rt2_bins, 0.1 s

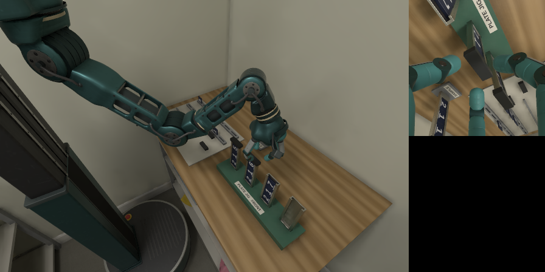R 507 -291 1076, -2 11 -99, -55 83 10, 41, tips 0 -29 152, 25 14 152, -25 14 153. Base. Camera 191 -587 1551, 29 66 -69, 89 -45 -5

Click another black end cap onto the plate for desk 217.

0 125 146 128 124 125 129 184 128 128 128 128 128 128 128 128 128 128 128 128
